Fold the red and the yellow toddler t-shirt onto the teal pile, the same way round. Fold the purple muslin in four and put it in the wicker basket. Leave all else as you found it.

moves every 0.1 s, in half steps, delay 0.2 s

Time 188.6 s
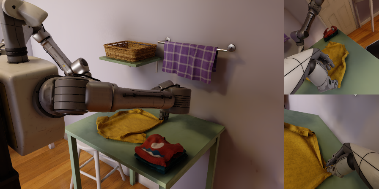C521 R528659564493599492520509598000t518546634i527555636m505554637r489551631e530586456 L429638566500600500419500558040t514477634i525421635m507421635r489420631e348529578

Rt503528486
Rt503528486
Rt503528486
Rt503528486
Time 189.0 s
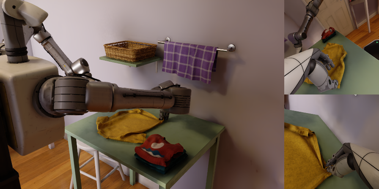C521 R528659564493599492520509598000t518546634i527555636m505554637r489551631e530586456 L429638565500600500421500561040t514477634i525421635m507421635r489420631e348529579

Rt503528486
Rt503528486 L502498498
Rt503528486
Rt503528486
Rt503528486
Rt503528486
Rt503528486 L502502500t500498500i500502500m500502500r500503500
Rt503528486 L510512501500502500500t500495500m500501500
Rt503528486 L518522502500506500500t500500501i500501500r500501500e522536514
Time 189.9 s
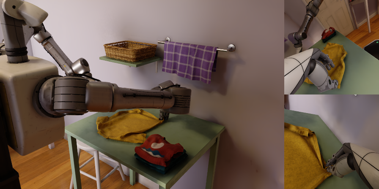C521 R528659564493599492520509598000t518546634i527555636m505554637r489551631e530586456 L429638565500600500421500561039t514477634i525421635m507421635r489421631e348529579

Rt503528486 L527532505500508500500t500498500i500501500r500501500e526548517
Rt503528486 L527540507500508500500t501491498i500506499m500503500e530558519
Rt503528486 L525544505500508500500t500499499i500499500m500499500
Rt503528486 L519548504502508500500t500502501i500499501m500501501
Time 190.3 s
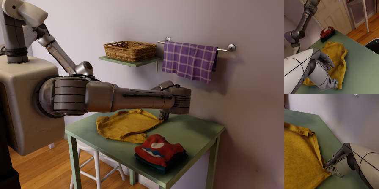C521 R528659564493599492520509598000t518546634i527555636m505554637r489551631e530586456 L434644567500600500424500564035t514474634i525424635m507423635r489423631e352535581

Rt503528486 L512550503502506498500i500498501
Rt503528486 L508546501500506498500m500501500
Rt503528486 L504540500t500501500
Rt503528486 L504532498502502500500
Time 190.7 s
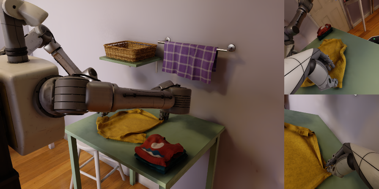C521 R528659564493599492520509598000t518546634i527555636m505554637r489551631e530586456 L438654568500600500427500568034t515474634i525424636m507424636r489424631e358545584

Rt503528486 L502524498502502500500
Rt503528486 L500514498
Rt503528486
Rt503528486 Li500499500
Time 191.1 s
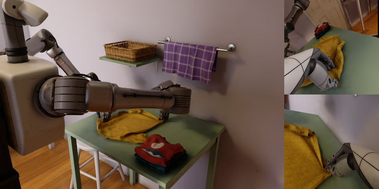C521 R528659564493599492520509598000t518546634i527555636m505554637r489551631e530586456 L439661568500600500429500570034t514475634i525425635m507424635r489424631e360551585

Rt503528486
Rt503528486
Rt503528486 L498504498t501496500i500503500m500503500r500503500
Rt503528486 Lt501495500i500504500m500504500r500505500
Rt503528486 Lt501495500m500504500r500505500
